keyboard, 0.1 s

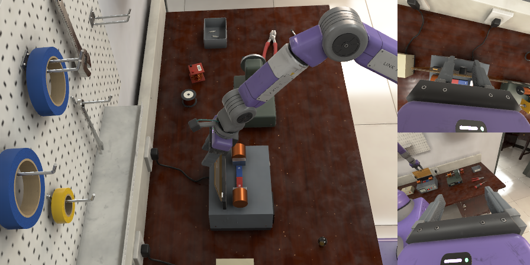R 804 927 1194, -92 33 22, 23 -2 97, 94. L -64 1169 829, -41 91 1, 2 0 100, 42. Camera 1408, -6 79 61, 100 8 0

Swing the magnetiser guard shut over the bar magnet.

L> d4 x27
